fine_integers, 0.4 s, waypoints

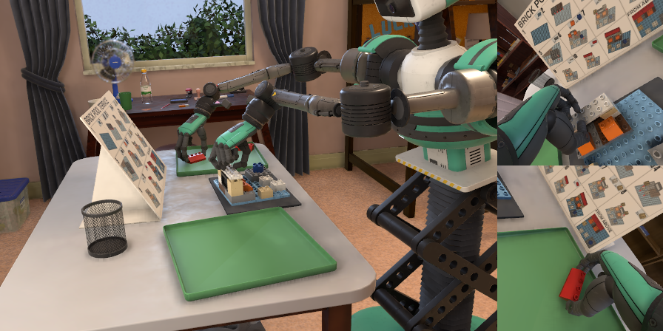R 589 -526 26, -1 0 -100, 90 43 -1, 61, tips 15 8 125, 24 84 125, 7 84 125, -10 40 66, -22 39 59. L 559 -152 79, 5 2 -100, -100 0 -5, 8, tips 18 -31 106, 18 -63 108, 6 -44 65, -10 -42 58, -22 -41 53. Base. Camera 830 967 459, -26 -92 -30, -96 29 -4
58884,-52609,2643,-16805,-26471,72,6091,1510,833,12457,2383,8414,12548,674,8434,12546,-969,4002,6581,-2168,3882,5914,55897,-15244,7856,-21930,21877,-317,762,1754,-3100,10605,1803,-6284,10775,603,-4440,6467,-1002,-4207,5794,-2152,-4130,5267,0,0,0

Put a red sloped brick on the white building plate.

58847,-52514,2545,-16800,-26476,76,4312,1748,4398,11756,2225,6581,12349,566,6682,12158,-967,4001,6251,-2060,3982,5659,55953,-15171,7051,-21923,21895,-311,0,1749,-3282,10529,1880,-5871,10571,602,-4441,6458,-1015,-4231,5762,-2103,-4127,5268,1,0,-2
